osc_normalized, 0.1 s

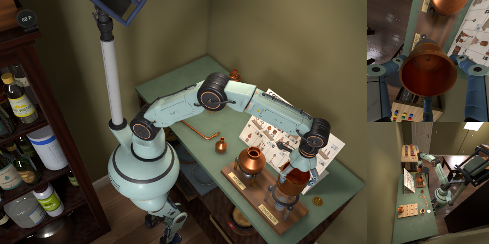R 321 -515 1134, 0 2 -100, 98 -18 0, 96, tips 0 -55 147, 49 28 147, -49 29 147. Base. Camera -386 -792 2157, 38 54 -75, 82 -57 0

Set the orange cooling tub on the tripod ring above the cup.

[0.003, -0.004, -0.069, 0.000, 0.000, 0.000, -0.14, 0.000, 0.000, 0.000, 0.000, 0.000, 0.000, 0.000, 0.000, 0.000, 0.000, 0.000, 0.000]
